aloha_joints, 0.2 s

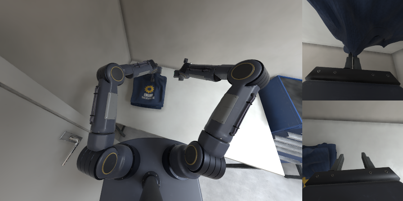R joints 14 47 20 86 -81 32 -117, 666 -235 984, 58 -8 -81, -13 -99 0, 56. L joints -14 69 13 58 -65 27 -135, 739 -49 982, 65 -22 -73, 28 96 -4, 3. Torso joints 588. Base. Head 0 57. Camera 44 -1 1588, 54 0 -84, 0 -100 0
[-0.237, 1.205, 0.235, 1.015, -1.135, 0.468, -2.360, 0.03, 0.237, 0.816, 0.352, 1.508, -1.414, 0.566, -2.044, 0.51, 0.588, 0.000, 0.000, 0.000, 0.000, 0.999]

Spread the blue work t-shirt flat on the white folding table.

[-0.257, 1.078, 0.194, 1.164, -1.148, 0.449, -2.248, 0.00, 0.213, 0.834, 0.343, 1.495, -1.431, 0.568, -2.014, 0.51, 0.588, 0.000, 0.000, 0.000, 0.000, 0.999]
